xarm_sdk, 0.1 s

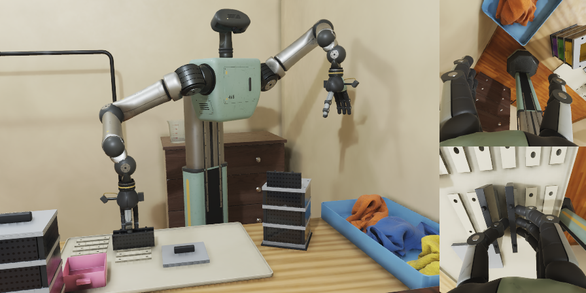R 115 -582 71, 0 0 -100, -83 55 0, 10, tips 0 -15 145, 23 12 147, 0 13 146, -23 12 147. L 482 202 445, 0 0 -100, 0 -100 0, 126, tips 0 76 145, 23 -74 147, 0 -74 147, -23 -74 147. Base. Camera 1373 -1314 607, -71 68 -17, 69 72 -3
right.set_servo_cartesian([114.6, -581.6, 70.7, 179.9, 0.1, -123.6])
right.set_gripper_position(67)
right.move_thumb(0.0, -14.7, 145.2)
right.move_index(23.0, 12.3, 147.1)
right.move_middle(0.0, 13.0, 146.2)
right.move_ring(-23.0, 12.3, 147.2)
left.set_servo_cartesian([481.6, 202.2, 445.3, -179.9, 0.1, 0.0])
left.set_gripper_position(850)
left.move_thumb(0.0, 75.7, 144.9)
left.move_index(23.0, -74.0, 146.6)
left.move_middle(0.0, -74.0, 146.6)
left.move_ring(-23.0, -74.0, 146.6)
base.move(0.0, 0.0, 0.0)

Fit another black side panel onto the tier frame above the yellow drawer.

right.set_servo_cartesian([114.9, -581.4, 71.2, 179.9, 0.1, -123.6])
right.set_gripper_position(0)
right.move_thumb(0.0, -10.8, 143.1)
right.move_index(23.0, 9.7, 145.9)
right.move_middle(0.0, 10.6, 146.6)
right.move_ring(-23.0, 9.2, 146.1)
left.set_servo_cartesian([481.6, 202.0, 445.4, -180.0, 0.1, 0.0])
base.move(-0.1, -0.1, 0.0)
